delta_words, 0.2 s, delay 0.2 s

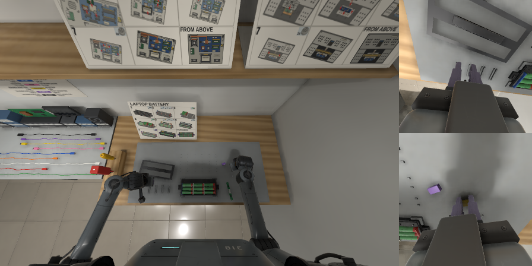R 237 921 109, 0 100 0, 97 0 26, 16. L -305 873 15, 0 100 0, 100 0 1, 22. Base. Head 0 69. Camera 948, 0 93 36, 100 0 0

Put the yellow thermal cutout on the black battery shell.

R left 55 up 36 near 14 cw 3 close 16 L left 1 B500500500 E500500
